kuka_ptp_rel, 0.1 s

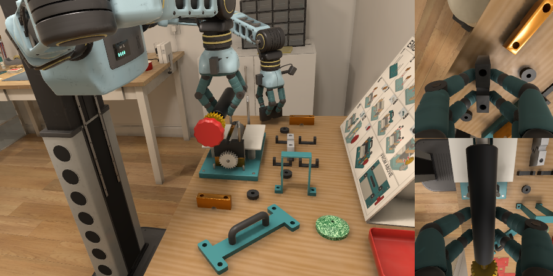R joints 109 43 -104 120 -78 83 -105, 393 -120 991, 0 0 -100, 100 -1 0, 24, tips 19 -21 130, 19 19 130, -19 19 130, -19 -20 130. L joints 74 48 -89 100 -102 81 -3, 476 202 851, 0 0 -100, 56 -83 0, 12, tips 19 13 130, 19 -15 131, -19 -15 131, -19 13 131. Torso joints 693. Base. Camera 546 -757 1257, -26 85 -46, 96 24 -10

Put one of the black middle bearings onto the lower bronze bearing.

R: GRIP(8.9)
L: PTP_REL {A1 1.95, A2 0.12, A3 1.35, A4 1.35, A5 1.78, A6 2.66, A7 -0.03}
L: GRIP(0.5)
L: SET_index({index_x 0.0, index_y 1.0, index_z -1.0})
L: SET_middle({middle_x 0.0, middle_y 1.0, middle_z 0.0})
L: SET_ring({ring_x 0.0, ring_y -1.0, ring_z -0.2})
